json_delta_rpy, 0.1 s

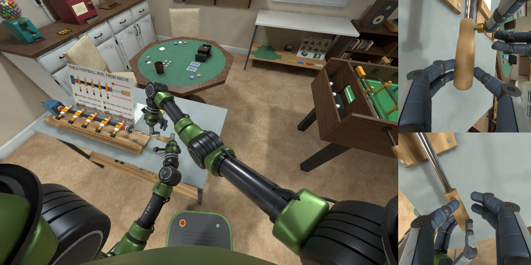R 546 245 910, 6 -3 -100, 87 -50 7, 18, tips 0 -17 145, 12 18 146, -12 18 146. L 499 186 871, 75 29 -60, 66 -18 73, 26, tips 0 21 145, 12 -21 146, -12 -22 146. Base. Camera 101 3 1543, 57 4 -82, 6 -100 0

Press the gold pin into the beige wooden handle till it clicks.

{"right": {"grip": 0.36, "thumb": {"thumb_x": 0.0, "thumb_y": -2.1, "thumb_z": 0.1}}, "left": {"position": {"x": -0.1, "y": -0.3, "z": 0.1}, "grip": 0.09, "thumb": {"thumb_x": 0.0, "thumb_y": 11.9, "thumb_z": 4.2}, "index": {"index_x": 0.0, "index_y": -6.6, "index_z": 2.3}, "middle": {"middle_x": 0.0, "middle_y": -8.0, "middle_z": 3.0}}}
